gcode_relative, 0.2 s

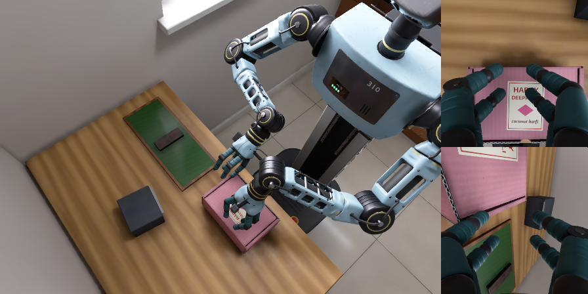R 471 -120 128, 79 0 -62, 62 -3 79, 52, tips 19 -39 131, 19 29 131, -19 29 131, -19 -29 131. L 547 20 139, 44 -1 -90, -1 -100 0, 27, tips 18 22 132, 19 -22 131, -19 -20 131, -19 23 132. Base. Camera 776 160 1079, -32 -33 -89, -77 64 4

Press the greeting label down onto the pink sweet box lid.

T1 G91 G1 X11.3 Y-20.5 Z11.8 A4.6 B1.6 C-4.4 S55.0
T1 M100 (thumb) 0.1 5.1 0.3
T1 M100 (index) 0.0 2.7 0.0
T1 M100 (middle) 0.0 2.7 0.0
T1 M100 (ring) 0.0 -3.1 0.0
T2 G91 G1 X-13.0 Y44.8 Z12.5 A0.0 B-2.8 C-4.0 S41.0
T2 M100 (thumb) 0.0 6.8 0.0
T2 M100 (index) 0.0 -6.3 0.1
T2 M100 (middle) 0.0 -6.5 0.2
T2 M100 (ring) 0.0 6.5 -1.0
